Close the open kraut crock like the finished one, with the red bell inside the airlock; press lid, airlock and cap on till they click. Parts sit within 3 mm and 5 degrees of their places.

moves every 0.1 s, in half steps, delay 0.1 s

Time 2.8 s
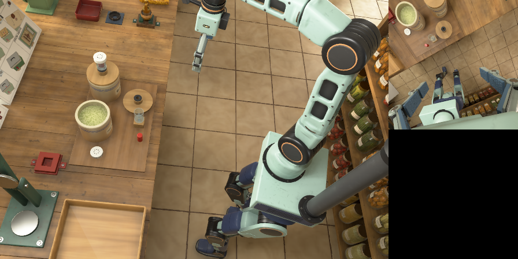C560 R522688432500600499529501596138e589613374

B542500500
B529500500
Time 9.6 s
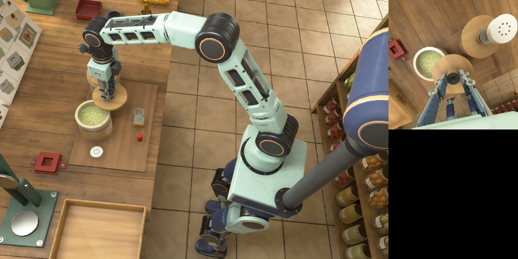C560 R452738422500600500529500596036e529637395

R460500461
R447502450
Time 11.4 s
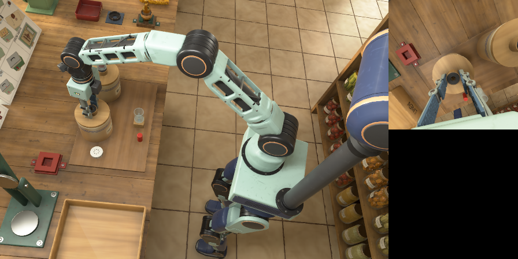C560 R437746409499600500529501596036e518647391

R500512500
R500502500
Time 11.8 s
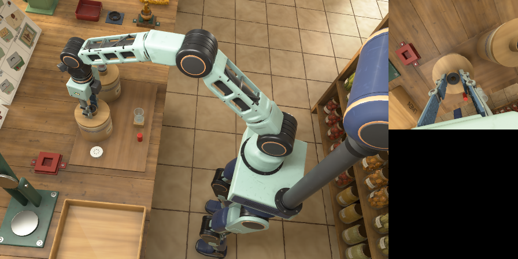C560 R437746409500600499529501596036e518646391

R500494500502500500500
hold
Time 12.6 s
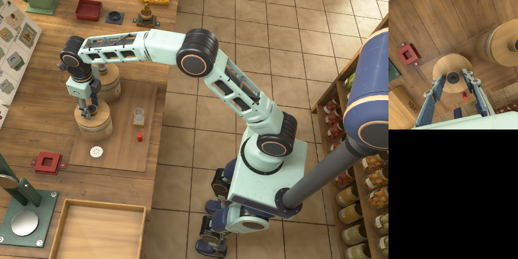C560 R437745409500600500529500596054e518646391

R500502500
R500488500
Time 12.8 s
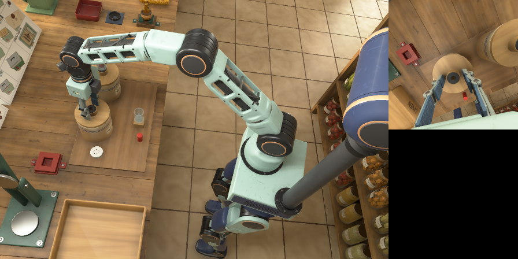C560 R437746409500600500529500596054e518646391

R500464500
R506446501
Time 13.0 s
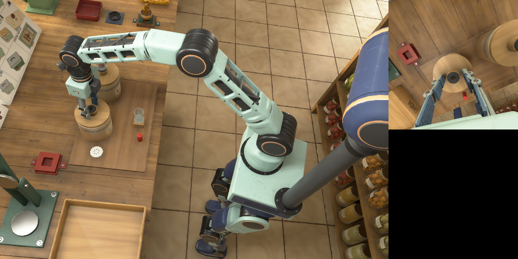C560 R437742409500600500529500596054e519645390

R514444503
R527462507500500500508
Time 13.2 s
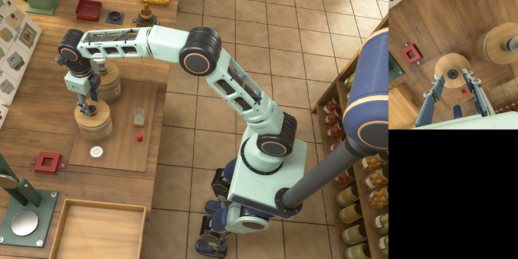C560 R438736409500600500529500596054e521642390

R545490511
R562514516
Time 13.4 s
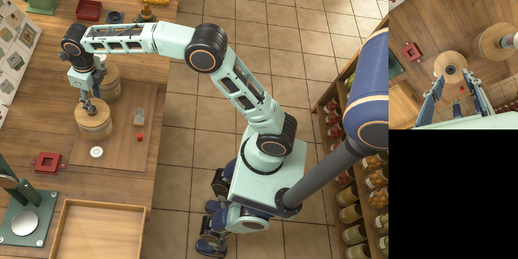C560 R443734410499600500529500596061e525638390

R576534519500500498500
R583546521e544468513
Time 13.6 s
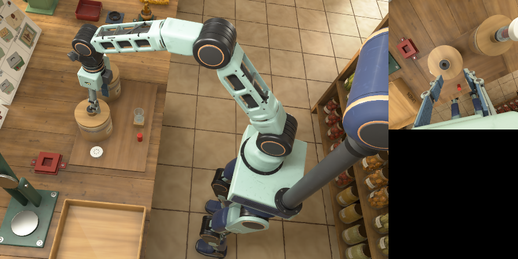C560 R451738412500600500529500596062e530634390

R585550521
R585548521
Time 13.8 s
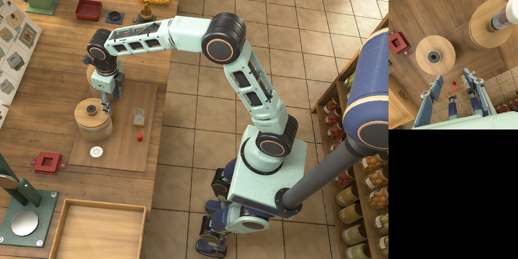C560 R460743415500600500529500596062e535631392

R582546518
R570540516
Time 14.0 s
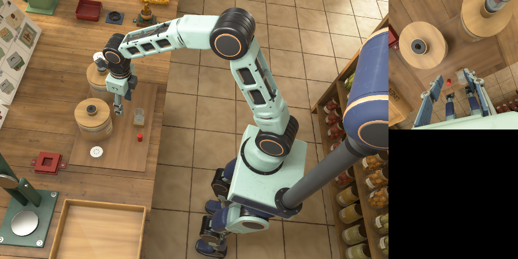C560 R469748417500600500529500596062e539629393

R554530514
R535518509
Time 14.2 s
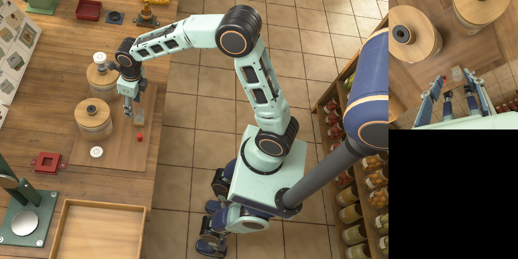C560 R476752418500600500529500596062e541627393

R514508503
hold
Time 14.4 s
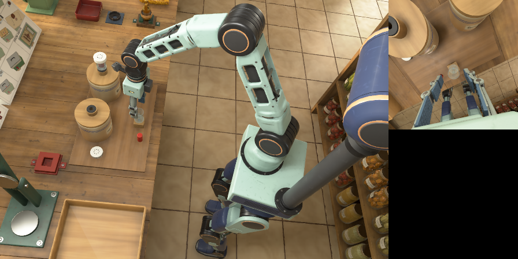C560 R478753418500600500529500596062e542627394

hold
hold
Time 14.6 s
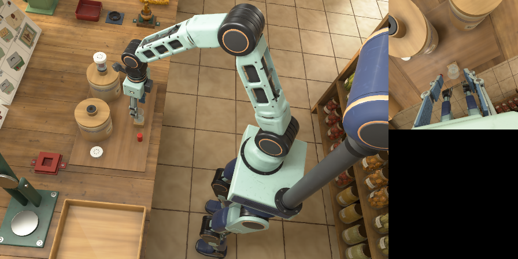C560 R477753419500600500529500596062e541627394

R500514500
R500530500
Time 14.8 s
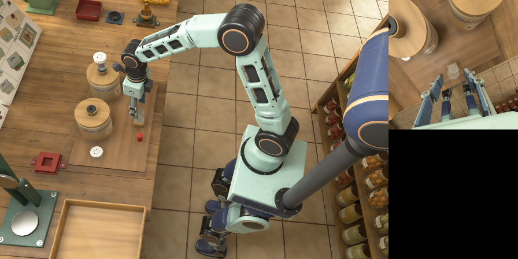C560 R477754419500600500529500596062e541628394

R500538500
R500536500
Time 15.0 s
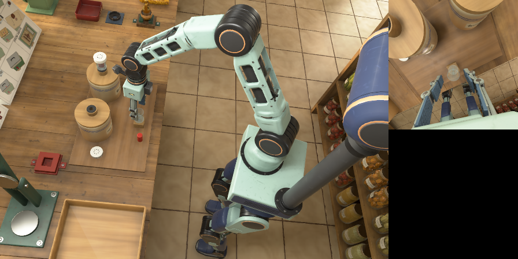C560 R477758419501600500529500596062e539629395

R500532500
R500528500
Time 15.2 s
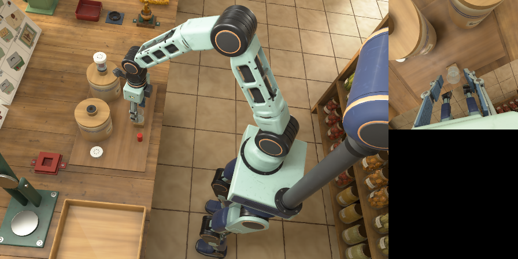C560 R477762419501600500529500596062e537631396

R500516500
hold
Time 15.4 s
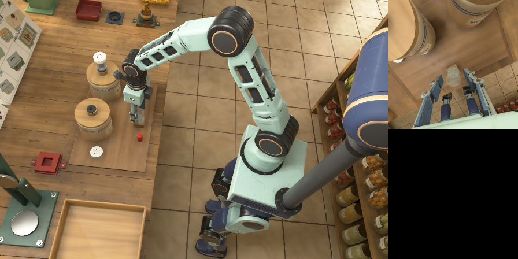C560 R477764419500600500529500596062e536632396

hold
R500500500500500500460
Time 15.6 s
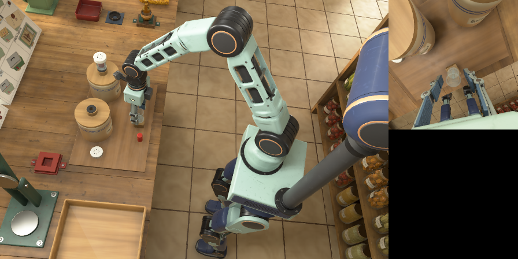C560 R478764419500600500529500596062e536632396

R500500500500500500460
R500500500500500500460
